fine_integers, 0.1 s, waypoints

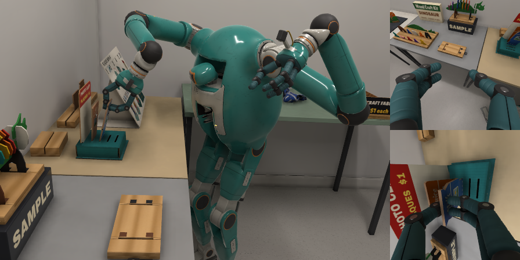R 552 4 152, 43 -32 -84, -69 49 -54, 0, tips 0 -22 146, 12 -5 135, -12 -5 135. L 357 466 319, 75 -15 -64, -27 -96 -8, 53, tips 0 36 145, 12 -34 147, -12 -34 146. Base. Camera 1036 1022 528, -60 -71 -37, -78 62 7
55171,369,15153,-12752,24918,-7332,0,0,-2196,14596,1151,-501,13548,-1151,-505,13543,35703,46594,31917,27793,-4324,13087,5253,0,3565,14550,1152,-3383,14665,-1151,-3413,14637,0,0,0

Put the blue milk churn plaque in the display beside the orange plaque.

56744,-777,15164,-13298,25942,-5413,5,0,-1865,14500,1152,-677,13430,-1152,-677,13431,35720,46556,31868,27794,-4343,13058,5341,0,3596,14540,1151,-3415,14670,-1151,-3445,14642,5,113,1
